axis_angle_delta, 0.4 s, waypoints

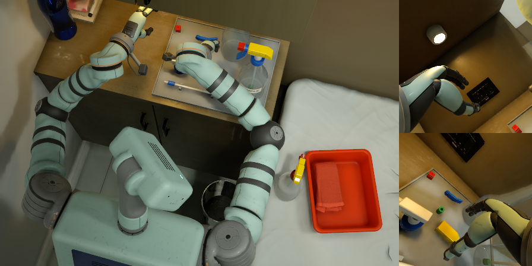R 671 -34 852, -2 -4 -100, 97 -23 -1, 81, tips 12 -10 103, 18 89 104, 3 89 105. L 681 123 995, 68 -24 -70, -71 3 -70, 44, tips 12 -11 105, 17 -68 105, 3 -68 105. Base. Camera 0 -189 2150, 33 8 -94, 26 -97 0

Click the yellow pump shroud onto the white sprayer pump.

right position: -0.2 0.1 -2.4; gripper: 5.6; thumb: 0.0 1.6 0.1; index: 0.0 -1.8 0.1; middle: 0.0 -1.6 0.0
left position: 0.0 0.1 0.0; gripper: 4.5; thumb: 0.0 0.0 0.0
base: 0.0 -0.1 -0.1
